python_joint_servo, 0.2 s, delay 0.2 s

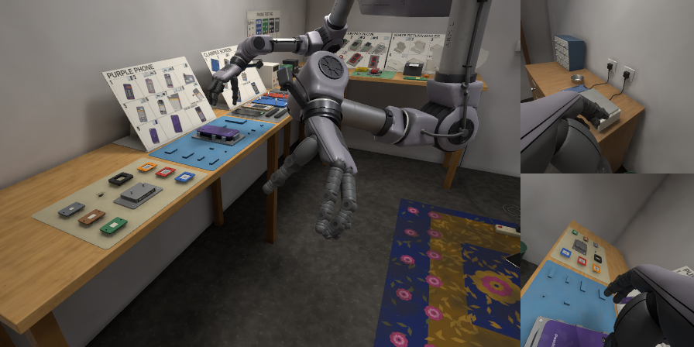R joints -14 45 113 62 -47 -25, 440 -365 143, 17 11 -98, 81 55 20, 87, tips 14 -4 124, 25 98 126, 5 98 125, -11 41 66, -27 38 60. L joints -9 3 116 -46 -91 126, 386 430 206, 60 28 -75, 47 -88 5, 96, tips 15 12 123, 26 -105 124, 5 -106 125, -16 -106 122, -40 -102 103. Torso joints 781. Base. Camera 496 785 457, -14 -87 -48, -99 17 -1
right.servo_j([-0.245, 0.792, 1.981, 1.078, -0.823, -0.428])
right.gripper.move(0.087)
right.move_thumb(0.014, -0.004, 0.124)
right.move_index(0.025, 0.098, 0.126)
right.move_middle(0.005, 0.098, 0.125)
right.move_ring(-0.011, 0.041, 0.066)
right.move_little(-0.027, 0.038, 0.060)
left.servo_j([-0.153, 0.060, 2.033, -0.795, -1.593, 2.205])
left.gripper.move(0.096)
left.move_thumb(0.015, 0.012, 0.123)
left.move_index(0.026, -0.105, 0.124)
left.move_middle(0.005, -0.106, 0.125)
left.move_ring(-0.016, -0.106, 0.122)
left.move_little(-0.040, -0.102, 0.103)
torso.move(0.781)
base.move(0.000, 0.000, 0.000)

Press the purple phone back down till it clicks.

right.servo_j([-0.539, 0.825, 2.124, 0.726, -0.482, -0.045])
right.gripper.move(0.090)
right.move_thumb(0.015, -0.006, 0.124)
right.move_index(0.025, 0.099, 0.126)
right.move_middle(0.005, 0.099, 0.125)
left.servo_j([-0.152, 0.059, 2.031, -0.797, -1.592, 2.206])
